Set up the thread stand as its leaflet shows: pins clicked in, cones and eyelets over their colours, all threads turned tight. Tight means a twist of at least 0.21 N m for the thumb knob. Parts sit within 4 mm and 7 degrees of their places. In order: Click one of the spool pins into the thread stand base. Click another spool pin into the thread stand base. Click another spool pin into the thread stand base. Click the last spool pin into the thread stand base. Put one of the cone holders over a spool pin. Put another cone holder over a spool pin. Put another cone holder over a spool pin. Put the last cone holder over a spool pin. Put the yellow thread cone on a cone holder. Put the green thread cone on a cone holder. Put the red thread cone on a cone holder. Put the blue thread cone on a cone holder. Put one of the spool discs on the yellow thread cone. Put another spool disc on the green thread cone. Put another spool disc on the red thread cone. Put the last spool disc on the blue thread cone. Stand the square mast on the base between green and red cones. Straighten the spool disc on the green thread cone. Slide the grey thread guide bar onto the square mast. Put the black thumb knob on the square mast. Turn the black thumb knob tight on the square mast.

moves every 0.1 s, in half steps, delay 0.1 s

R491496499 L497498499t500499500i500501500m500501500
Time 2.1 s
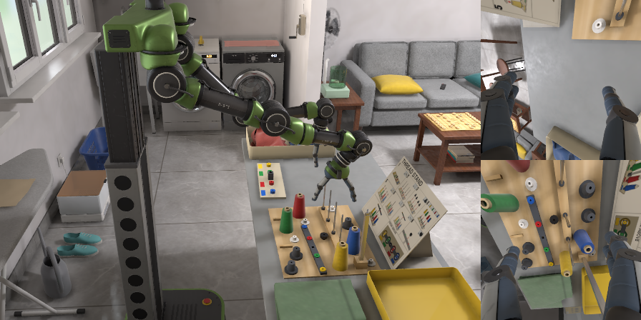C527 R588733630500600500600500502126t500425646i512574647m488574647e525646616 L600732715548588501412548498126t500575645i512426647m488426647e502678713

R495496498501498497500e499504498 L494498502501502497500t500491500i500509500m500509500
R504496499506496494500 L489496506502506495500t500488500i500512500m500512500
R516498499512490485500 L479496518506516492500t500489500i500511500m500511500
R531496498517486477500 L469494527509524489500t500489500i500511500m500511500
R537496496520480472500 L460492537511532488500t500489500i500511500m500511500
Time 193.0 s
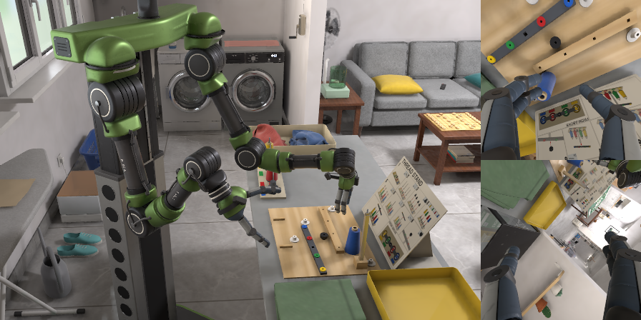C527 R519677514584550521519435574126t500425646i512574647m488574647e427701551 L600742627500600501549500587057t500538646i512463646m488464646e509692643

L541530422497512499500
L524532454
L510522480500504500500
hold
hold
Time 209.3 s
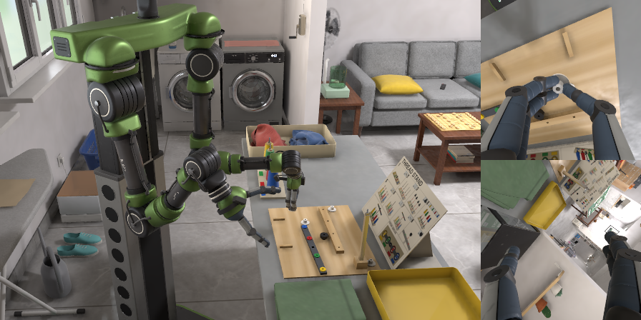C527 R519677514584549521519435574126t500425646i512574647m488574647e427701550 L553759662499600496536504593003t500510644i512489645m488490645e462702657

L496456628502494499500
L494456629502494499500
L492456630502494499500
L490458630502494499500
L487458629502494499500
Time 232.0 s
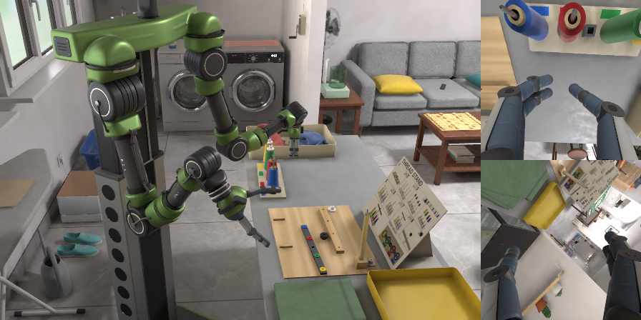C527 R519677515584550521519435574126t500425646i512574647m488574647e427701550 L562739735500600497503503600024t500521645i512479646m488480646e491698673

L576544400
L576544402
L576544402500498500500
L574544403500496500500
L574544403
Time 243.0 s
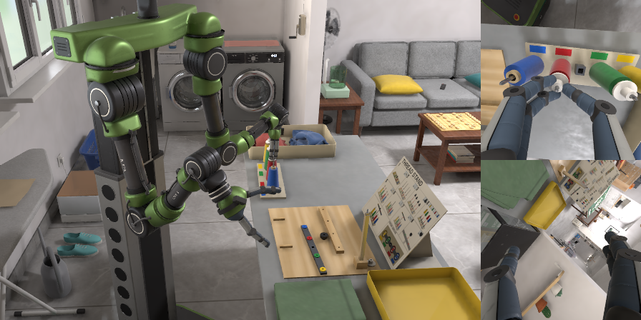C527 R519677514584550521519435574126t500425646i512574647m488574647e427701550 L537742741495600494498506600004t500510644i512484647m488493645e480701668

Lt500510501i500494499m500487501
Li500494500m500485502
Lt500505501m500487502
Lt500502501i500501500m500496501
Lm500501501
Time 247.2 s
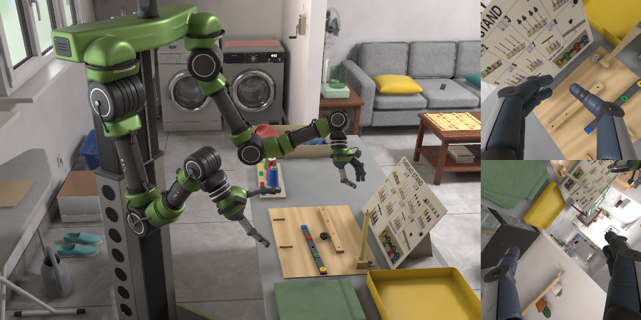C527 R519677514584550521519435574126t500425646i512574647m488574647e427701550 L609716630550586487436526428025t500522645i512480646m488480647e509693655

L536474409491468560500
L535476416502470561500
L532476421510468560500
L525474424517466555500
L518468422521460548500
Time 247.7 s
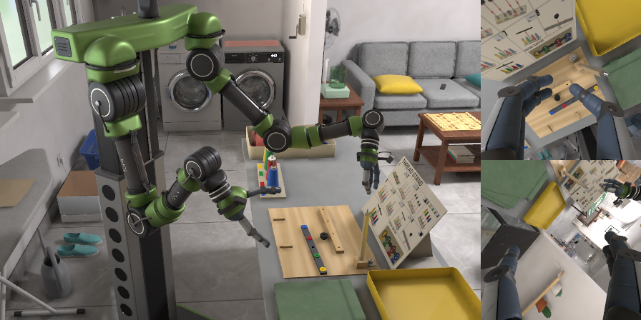C527 R519677514584550521519435574126t500425646i512574647m488574647e427701551 L617712611510599493451499413025t500522645i512480646m488480647e533676646

L513466420521452535500
L511466420518446521500
L509472434512452511500
L506480451505464502500
L502488474502480499500
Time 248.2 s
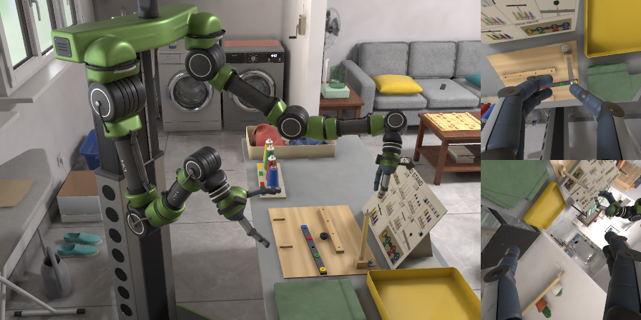C527 R519677514584550521519435574126t500425646i512574647m488574647e427701551 L619706595488599505484503401025t500522645i512480646m488480647e546658635

hold
hold
hold
hold
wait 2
L496498501
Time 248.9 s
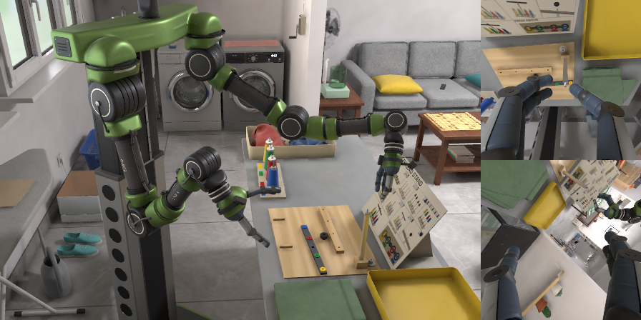C527 R519677514584550521519435574126t500425646i512574647m488574647e427701551 L620705593488599505489503401025t500522645i512480646m488480647e545657633

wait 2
R498500501 L496500501
R498508501e502508499 L496506501e502504499
R496518501e502518499 L496518501e504514499
R496530501e503532497 L496530501e504526499
R498540501e503542497 L496540501e504538499
R498550501e502548499 L498550501e504544499
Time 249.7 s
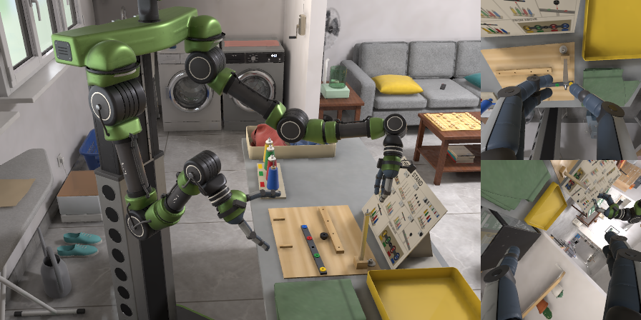C527 R519681514584550521519435574126t500425646i512574647m488574647e427703551 L620709593488599505489503401025t500522645i512480646m488480647e545660633

R498560501e497552503 L498558501e502548499
R498560501e495554504 L498558501e502548499
R496558501e497552503 L496556501e502548499
R496550499e502550499 L496550501e504546499
R497548499e503550497 L496548499e504546499
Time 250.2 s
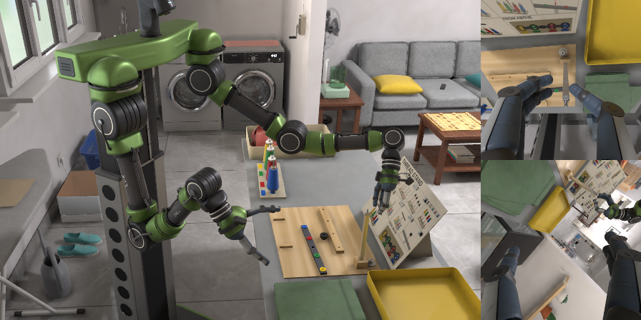C527 R519693515584550521519435574126t500425646i512574647m488574647e426714551 L620721593488599505489503401025t500522645i512480646m488480647e545671633

R497550499e503550497 L497548499e504546499
R498552501e502552499 L497552499e504546499
R498550501e502552499 L498550501e504546499
R498548501e503550497 L496546501e504546499
R498548501e504550499 L496548501e502546499
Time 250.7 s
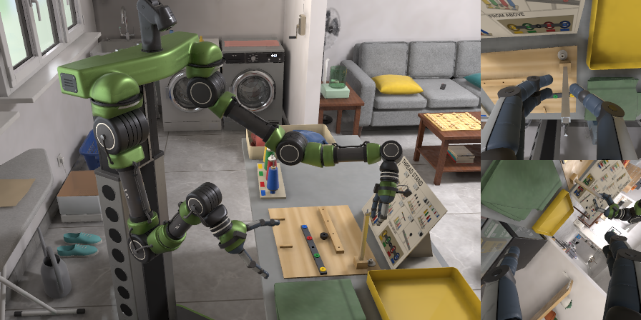C527 R519705514584549521519435574126t500425646i512574647m488574647e426726552 L620733593488599505489503401025t500522645i512480646m488480647e545682633

R498548501e504550499 L496548501e502546499
R498548501e503550497 L496548501e504546499
R498550501e502550499 L498548501e504546499
R498552501e502552499 L498550501e504546499
R496552501e502552499 L498550501e504546499
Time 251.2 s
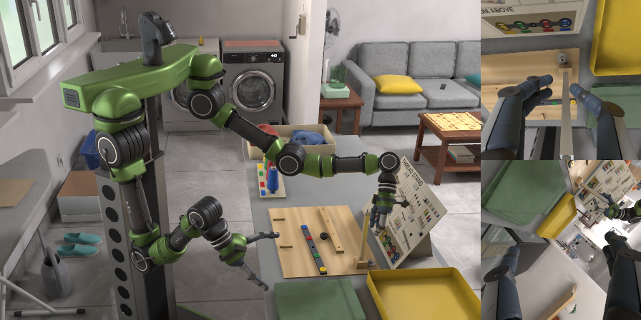C527 R519716514584549521519435574126t500425646i512574647m488574647e426737551 L620744593488599505489503401025t500522645i512480646m488480647e545693633

R496550501e502552499 L496550501e502548499
R496548501e503550497 L496548501e502546499
R498546501e503550497 L496546501e502546499
R498548501e503550497 L498546501e504544499
R498548501e503550497 L498548501e504546499
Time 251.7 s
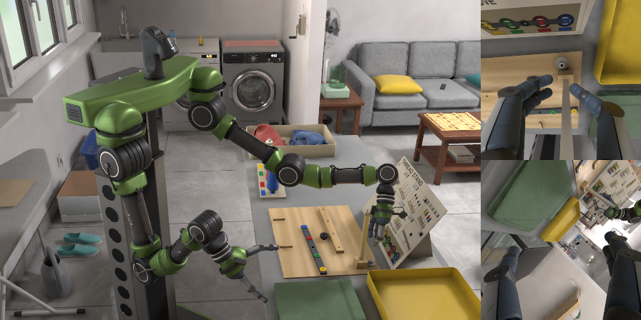C527 R519727515584549521519435574126t500425646i512574647m488574647e426748552 L620755593488599505489503401025t500522645i512480646m488480647e545704633

R497550499e503552497 L497548499e504546499
R497548499e503552497 L497548499e502548499
R498544501e507550496 L496542499e504548499
R498534501e510546492 L496534501e504542499
R498524501e508532493 L496522501e504528499
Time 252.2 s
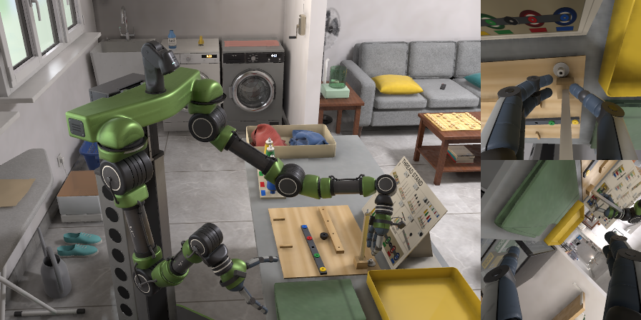C527 R519737514584549521519435574126t500425646i512574647m488574647e426759551 L620765593488599505489503401025t500522645i512480646m488480647e545715633

L498510501
hold
hold
L496512501
L498526501
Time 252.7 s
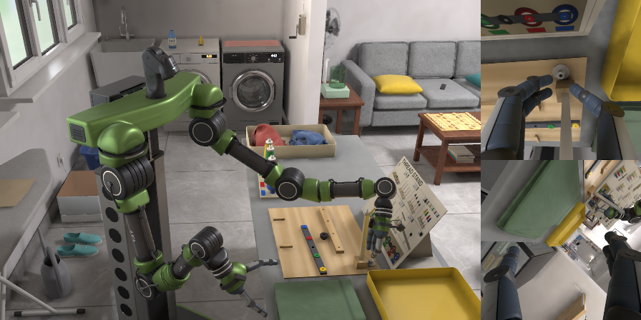C527 R519739514584549521519435574126t500425646i512574647m488574647e427763551 L620767593488599505489503401025t500522645i512480646m488480647e545720633

L498542501
L498548501
L496544501
L496534501
L496518499
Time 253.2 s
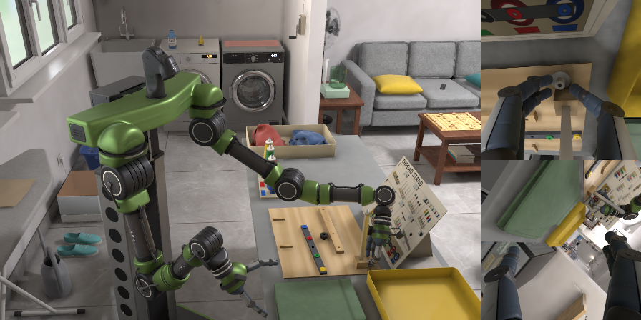C527 R519739514584550521519435574126t500425646i512574647m488574647e427763551 L620776593488599505489503401025t500522645i512480646m488480647e545720633

hold
hold
L498498501
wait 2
Lt500496500i500504500m500504500
Lt500495500m500505500
Li500504500m500505500
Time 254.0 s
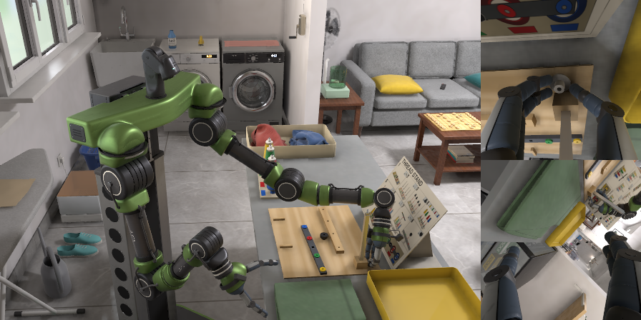C527 R519739514584550521519435574126t500425646i512574647m488574647e427763551 L620778593488599505489503401023t500521645i512480646m488481647e545720633

Lt500495500i500505500m500505500
Lt500495500m500505500
Lt500498500i500502500m500501500
Lt500495498i500504499m500504498
Lt500487494i500509496m500510495
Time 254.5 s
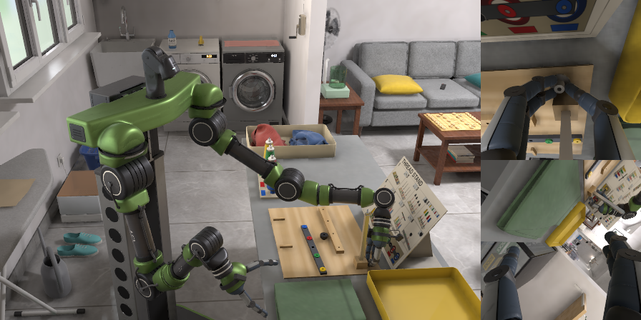C527 R519739514584550521519435574126t500425646i512574647m488574647e427763551 L620778593488599505489503401011t500515646i512486646m488487647e545720633

Lt500481490i500514494m500516493
hold
Lt500485493i500513495m500515494
hold
hold
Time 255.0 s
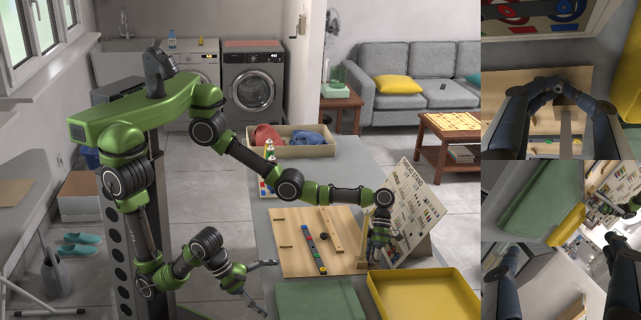C527 R519739514584550521519435574126t500425646i512574647m488574647e427763551 L620778593488599505489503401003t500510643i512489645m488490645e545720633

R498496501
R498492501e502492499 L496492501e504488499
R498482501e502484499 L496482501e504480499
R498472501e502474499 L498472501e504468499
R498464501e502464499 L498462501e504458499
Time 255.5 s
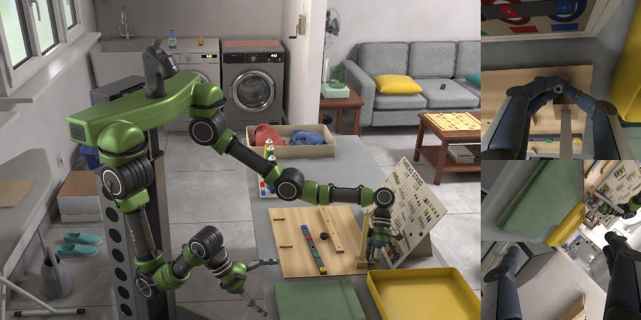C527 R519738514584550521519435574126t500425646i512574647m488574647e427762550 L620777593488599505489503401003t500510643i512490645m488490645e545719633

R498454501e502456499 L498452501e504450499
R498446501e503450497 L496444501e504444499
R498438501e509446495 L496436501e502442499
R498436501e508444493 L496436501e504442499
R498438501e507444496 L497438499e504442499
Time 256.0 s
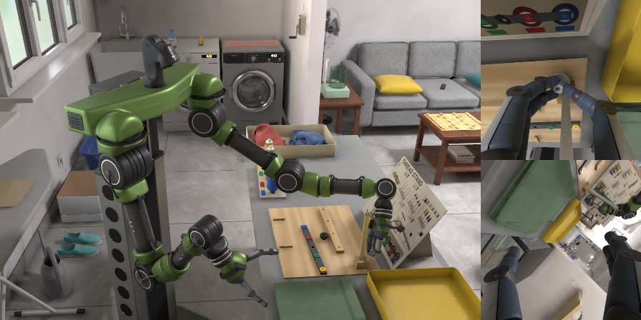C527 R519728514584550521519435574126t500425646i512574647m488574647e428753550 L620767593488599505489503401003t500510643i512490645m488490645e545710633

R496444501e503446497 L497444499e504442499
R496448501e500448500 L497448499e504442499
R497450499e500448500 L496448501e504442499
R497448499e502446499 L496446501e504442499
R498446501e503446497 L496444501e504442499
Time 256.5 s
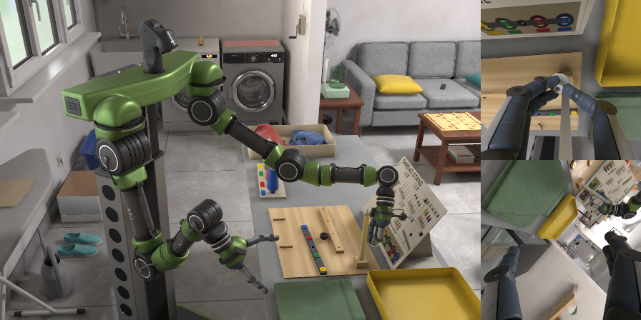C527 R519716515584550521519435574126t500425646i512574647m488574647e428741550 L620754593488599505489503401003t500510643i512490645m488490645e545698633

R498446501e502448499 L496446501e504442499
R498446501e502446499 L498446501e504442499
R498448501e502448499 L498446501e504442499
R498448501e502448499 L498448501t500486494i500513494e504442499
R496446501e502448499 L496446501e504442499
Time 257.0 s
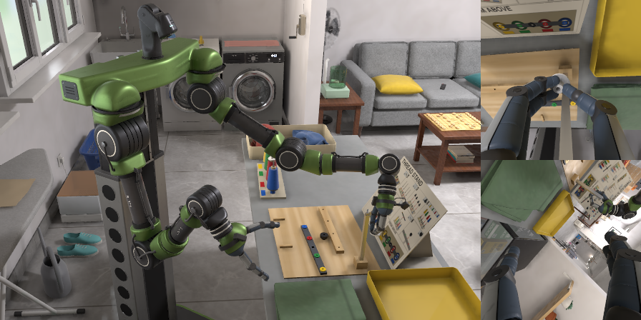C527 R519704514584550521519435574126t500425646i512574647m488574647e428729550 L620743593488599505489503401003t500510643i512490645m488490645e545687633

R496444501e503446497 L496444501e504442499
R498446501e502448499 L496444501e504442499
R498448501e502448499 L496446501e504442499
R498448501e502448499 L496446501e504442499
R497446499e503448497 L496446501e504442499
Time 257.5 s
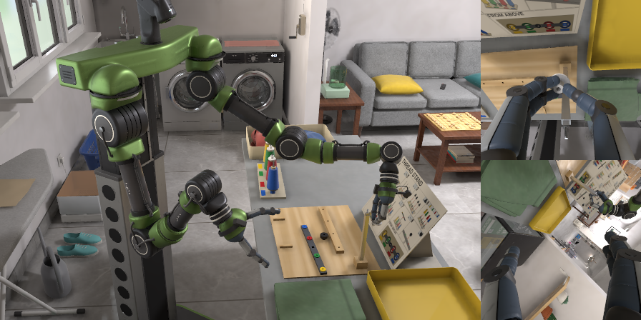C527 R519693514584550521519435574126t500425646i512574647m488574647e429718550 L620731593488599505489503401003t500510643i512490645m488490645e545676633

R497448499e502448499 L496448499e504442499
R498448501e500448500 L496448499e504440499
R496446501e502446499 L497446499e504440499
R496446501e502448499 L498444501e504440499
R496446501e504448499 L498444501e504442499
